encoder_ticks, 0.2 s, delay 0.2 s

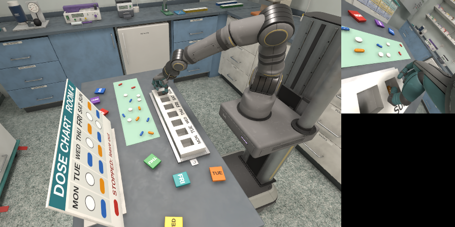R joints -45 25 -73 119 3 23 38, 443 -204 37, 0 0 -100, 49 -87 0, 15, tips 13 19 91, 14 56 92, 5 36 56. Torso joints 496. Base. Camera 607 486 536, -22 -71 -67, -95 31 -2
1540,2336,1216,3402,2085,2310,2477,15,13,19,91,14,56,92,5,36,56,496,0,0,2048

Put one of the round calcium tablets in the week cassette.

1725,2348,1357,3231,2131,2386,2365,24,13,14,91,13,64,91,5,36,62,496,0,0,2048
